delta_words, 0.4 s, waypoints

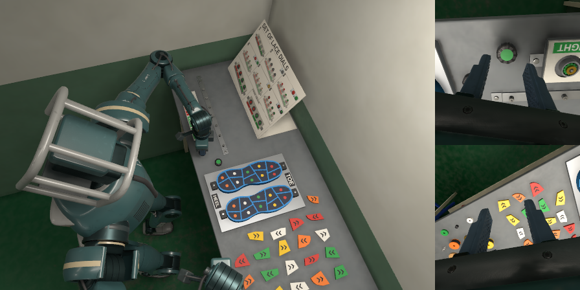R 32 845 26, 0 100 0, -4 0 100, 44. L -29 1101 554, 1 100 1, -3 -1 100, 44. Base. Camera 1156, 3 89 46, 100 -3 0

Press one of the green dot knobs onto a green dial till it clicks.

R right 0 tipaway 0 L left 1 down 39 tipaway 0 close 5 B500500500
